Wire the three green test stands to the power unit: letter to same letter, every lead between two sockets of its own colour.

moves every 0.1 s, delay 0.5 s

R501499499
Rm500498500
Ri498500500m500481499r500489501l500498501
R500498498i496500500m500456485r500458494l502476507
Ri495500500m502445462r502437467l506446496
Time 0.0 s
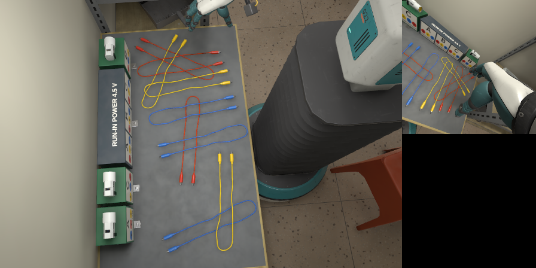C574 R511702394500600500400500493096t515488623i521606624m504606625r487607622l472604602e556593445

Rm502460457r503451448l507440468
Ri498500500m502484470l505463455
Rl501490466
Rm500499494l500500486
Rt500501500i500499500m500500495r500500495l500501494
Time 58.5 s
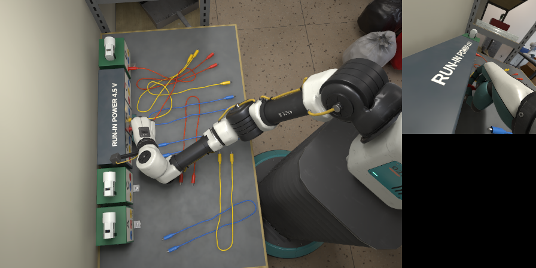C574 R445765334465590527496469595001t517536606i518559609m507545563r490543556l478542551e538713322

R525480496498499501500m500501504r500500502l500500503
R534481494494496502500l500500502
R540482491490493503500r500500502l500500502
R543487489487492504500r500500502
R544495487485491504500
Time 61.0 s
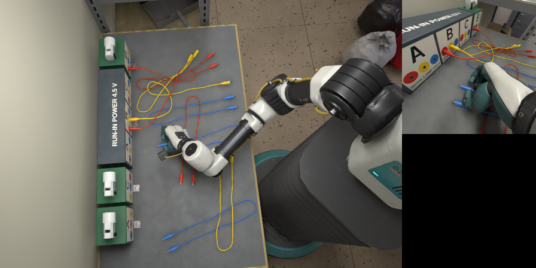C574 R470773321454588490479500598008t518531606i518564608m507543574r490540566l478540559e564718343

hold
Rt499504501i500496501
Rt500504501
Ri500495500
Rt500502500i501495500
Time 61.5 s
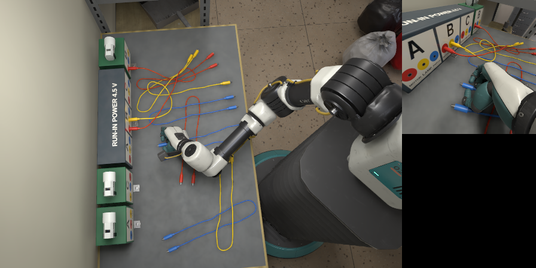C574 R470775321454588490479500598007t518531606i518564607m507543574r490540566l478540559e564718342

Ri501495500
Rt500502498i501496498
Rt501512492i502488492m500500497r500500498l501500498
Rt502521485i504481485r500500497
R501495499t503524484i505478484m500500497l501500497
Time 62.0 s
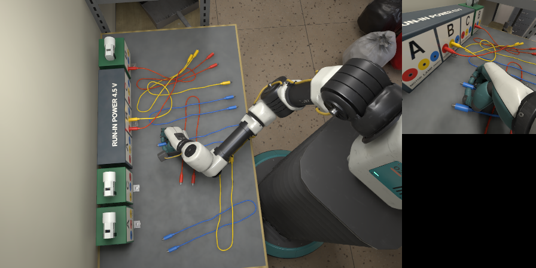C574 R470775321454588490479500598002t518535606i518559608m507543574r490540566l478540559e564718342

R501487499m500500497r500500497
R500475499t503522485i505478485m500500497r500500497l500500498
R500465499t502519488i504482488m500500497r500500497l500500498
R495462500502502499500t501515491i503485490m500500497r500500497l500500498
R484465501504505497500t501511494i502489493m500500497r500500497l500501498
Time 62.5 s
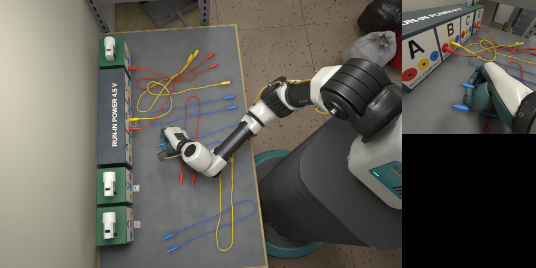C574 R470775321454588490479500598000t518536605i519557607m507544571r490540563l479540557e564718342

R472475501507509495500t502513492i503486492m500500497l500501498
R465488502509512493500t501511494i502489494m500500497r500501498l500501498
R466502502509511494500l500501498
R472513501506508496500t502514492i503487491m500501498r499501499
R482517500503504498500t502516490i503484490r499501499l500501499
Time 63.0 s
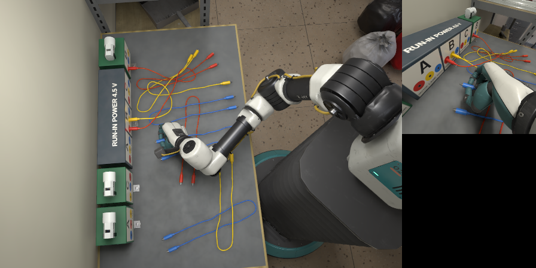C574 R467761322455589493482498598000t518536606i518557608m507544566r491540559l479540553e559715346

R490515500501502499500t502519488i504482488
R496509500t503521486i505480486r500502499
Rt502517489i503483488m500501499
R501500499t502513493i503487492r500501499l500500499
Rt501511494i502489493r500501499
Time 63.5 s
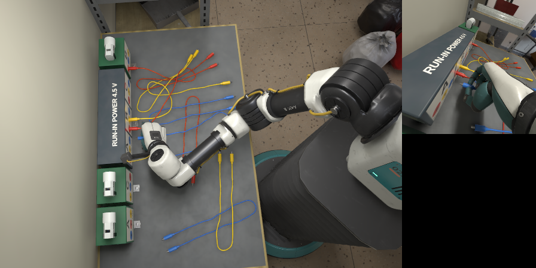C574 R453763324464593509496488599000t518536606i519557608m507545563r490541557l478542551e544715328

hold
Rm500500501l500500501
R498499499500498503500
R495499499500497505500
R494499499500498505500
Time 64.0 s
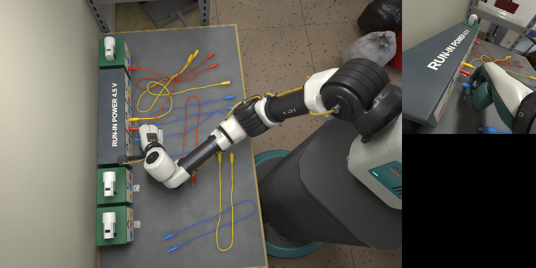C574 R451766324464593510497488599000t518536606i519556608m507546562r490543555l478542550e543715326

R494498499
R495498499
R496498499
R496498499
R496498498
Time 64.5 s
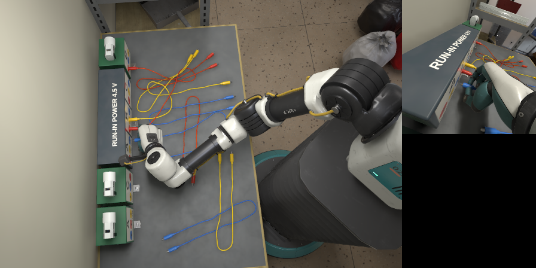C574 R449766324459591509495488599000t518536606i519556608m507546563r490543555l478542551e544715326

Rt503514492i503487492r500500501
Rt503516491i503484490
Rt504519489i504482488
Rt504521487i505480486
Rt504523484i505478483
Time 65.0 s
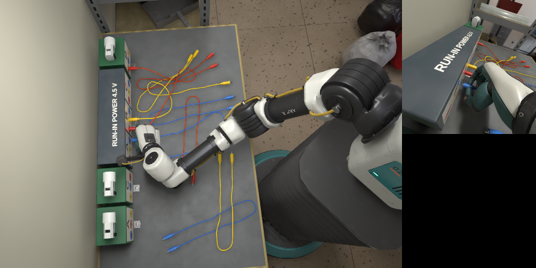C574 R448766323459591509495488599000t517536606i519557608m507546563r490543555l478542551e542715325

R497497498t505524483i506477482
R495496497
R494497496
R496500497
hold
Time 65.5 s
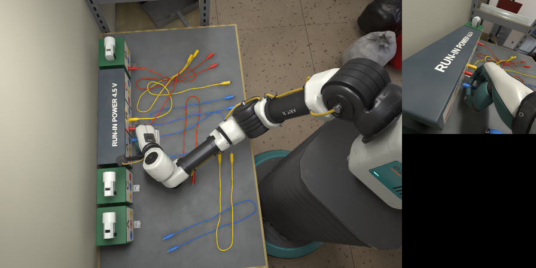C574 R447766323459591509495488599000t517536605i519557608m507546563r490543556l478542551e542715325

R497498497
hold
hold
R496497497
hold
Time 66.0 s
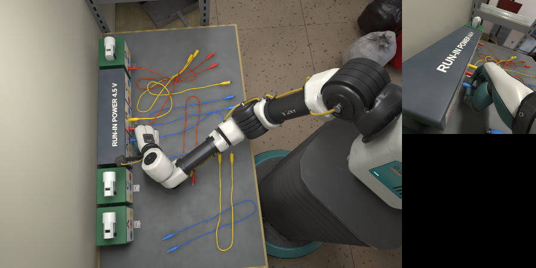C574 R447766323459591509495488599000t517537605i518557608m507546563r490543556l478542551e541715324

R494497496
R491497495
R490497494
R489496493
R490496492
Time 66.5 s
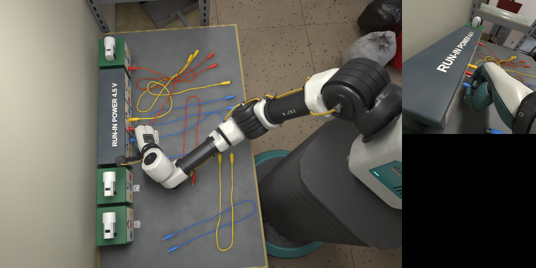C574 R447766323459591509495488599000t517537605i518557608m507546563r490543556l478542551e541715324

R488496492
R488496492
R490496493
R496496496
R503497500
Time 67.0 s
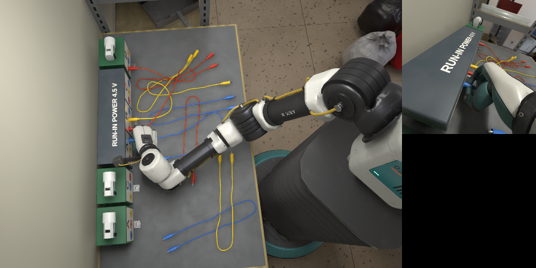C574 R445766323459591510496487599000t517538605i518558608m507546563r490543556l478542551e540714322

R504497500
hold
hold
Rt502518489i504481487
R502497499t501506497i502493497
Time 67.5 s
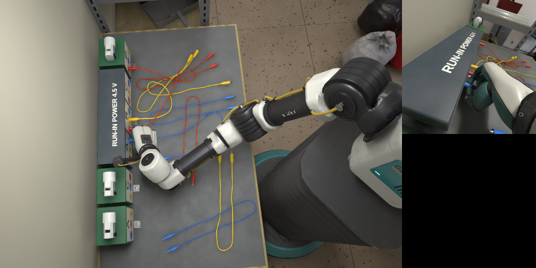C574 R445766323458591509495488599000t517538605i518558608m507546563r490543556l478542551e540714323

R503497499t500499500i500501500
R503497499t500497500i499503500
R504497499t500495499i499504499
R505494499t500493501i499505499m500499505r500498503l501498502
R508489500t500496501m500499506r500499503l501497504
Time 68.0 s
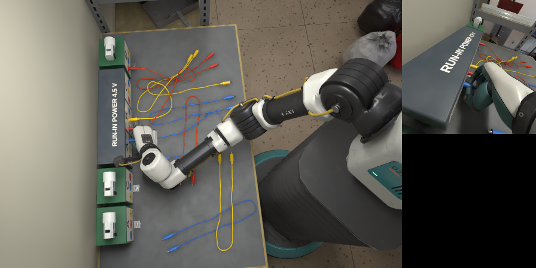C574 R446766323459591509495488599000t517537605i519558608m507546563r490543556l478542551e541715324

R511483500i500501500m499500506r500498507l500499504
R519479499m499500506r500500504l500499503
R528476497499499500500m500499505r500500504
R538480491497497501500m500500502r500500502l501500502
R545487484495495502500m500500502l501500502
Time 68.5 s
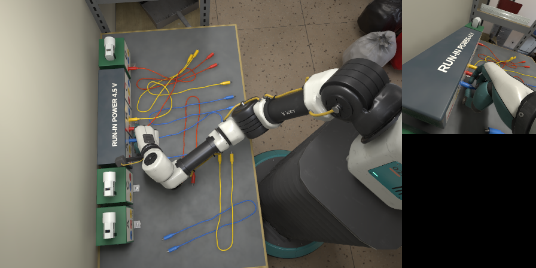C574 R448764322458591509495488599009t518530606i518564608m507545567r490542558l478540553e542715326

R549496479494494503500r500500502
R547504478493494503500r500499502l500500502
R539514480494495502500m500499501
R528522484495496501500
R512525490497497501500
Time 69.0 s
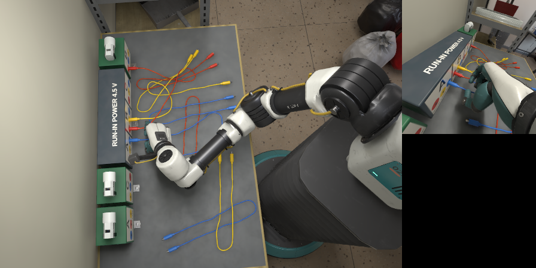C574 R460755320457590505492490599009t518530606i518564608m506544572r490541564l479539557e549716334

R501523495
R497514498
hold
hold
hold
